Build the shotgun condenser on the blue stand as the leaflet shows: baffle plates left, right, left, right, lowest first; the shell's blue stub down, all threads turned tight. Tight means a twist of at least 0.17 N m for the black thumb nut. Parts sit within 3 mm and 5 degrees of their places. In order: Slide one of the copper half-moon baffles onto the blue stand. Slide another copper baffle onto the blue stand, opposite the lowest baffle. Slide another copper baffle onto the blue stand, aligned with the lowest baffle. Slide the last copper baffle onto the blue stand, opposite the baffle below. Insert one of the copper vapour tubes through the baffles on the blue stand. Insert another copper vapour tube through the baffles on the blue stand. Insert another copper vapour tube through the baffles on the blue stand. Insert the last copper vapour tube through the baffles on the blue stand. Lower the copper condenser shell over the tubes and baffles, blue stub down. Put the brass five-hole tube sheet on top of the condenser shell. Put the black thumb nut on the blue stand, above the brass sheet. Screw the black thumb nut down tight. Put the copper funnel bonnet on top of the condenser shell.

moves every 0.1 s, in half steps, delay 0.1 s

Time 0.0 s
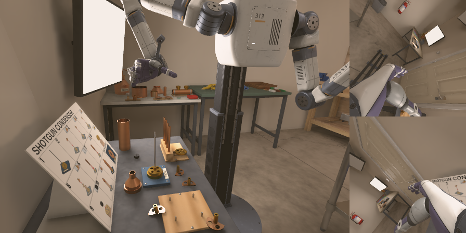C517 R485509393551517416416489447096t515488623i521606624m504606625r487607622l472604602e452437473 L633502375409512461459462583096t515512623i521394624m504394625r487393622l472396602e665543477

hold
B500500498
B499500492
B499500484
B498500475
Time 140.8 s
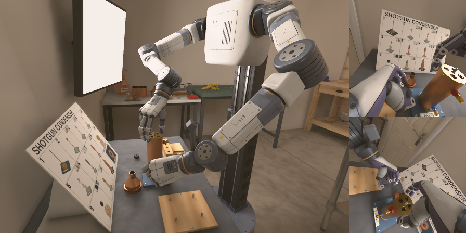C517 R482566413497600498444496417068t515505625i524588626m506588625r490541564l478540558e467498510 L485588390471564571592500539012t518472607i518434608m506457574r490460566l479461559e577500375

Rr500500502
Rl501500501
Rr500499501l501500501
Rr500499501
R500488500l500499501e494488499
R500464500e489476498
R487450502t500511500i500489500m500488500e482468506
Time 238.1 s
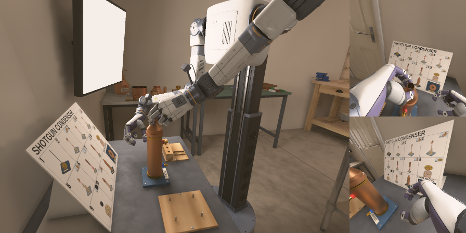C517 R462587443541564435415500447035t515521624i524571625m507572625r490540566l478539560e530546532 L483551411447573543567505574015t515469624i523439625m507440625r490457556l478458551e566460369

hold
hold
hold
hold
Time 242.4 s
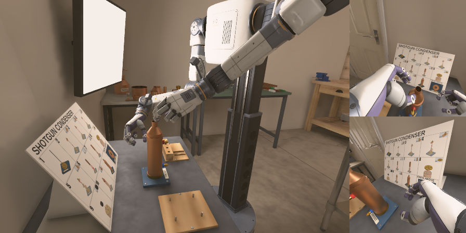C517 R462588443541564435415500447035t515521624i524571625m507572625r490540566l478539560e530546532 L492544404448574542567505574038t515479624i523427626m507427626r490460566l478461559e587457364

L557472453e602492500
L549478462e587492503
L534484472e566500506
L517494485e538504504
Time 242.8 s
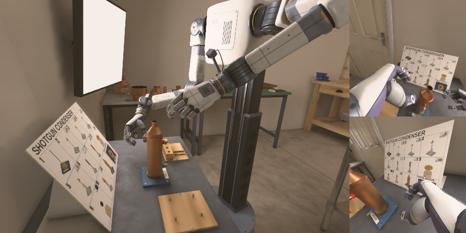C517 R462587443541564435415500447035t515521624i524571625m507572625r490540566l478539560e530545532 L503538395448574542567505574038t515479624i523427626m507427626r490460566l478461559e606456365

L504498495e517502503
hold
L498500501501500502500
hold
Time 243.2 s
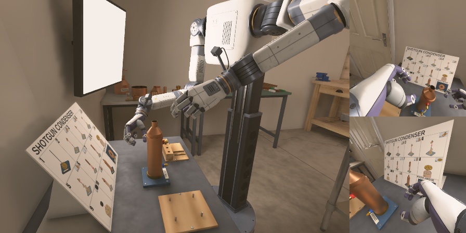C517 R462587443541564435415500447035t515521624i524571625m507572625r490540566l478539560e530546532 L504537394448574543567505574038t515479624i523427626m507427626r490460566l478461559e608457365

hold
hold
hold
hold
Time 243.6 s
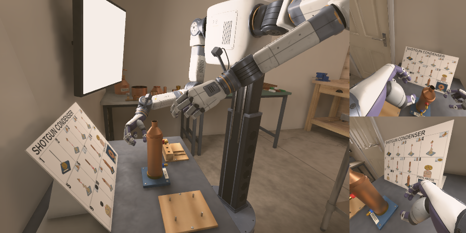C517 R462587443541564435415500447035t515521624i524571625m507572625r490540566l478539560e530546532 L504538394447573543567505574038t515479624i523427626m507427626r490460566l478461559e608457365

hold
hold
hold
hold
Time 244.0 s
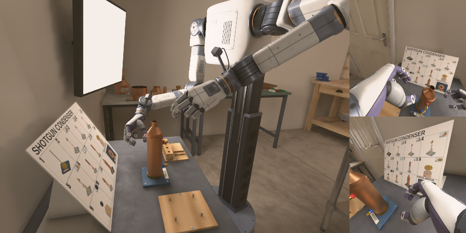C517 R462587443541564435415500447035t515521624i524571625m507572625r490540566l478539560e530546532 L504538394447573543567505574038t515479624i523427626m507427626r490460566l478461559e608457365

hold
hold
hold
hold
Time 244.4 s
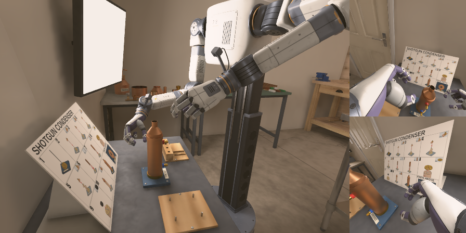C517 R462587443541564435415500447035t515521624i524571625m507572625r490540566l478539560e530546532 L504538394447573543567505574038t515479624i523427626m507427626r490460566l478461559e608457365

done
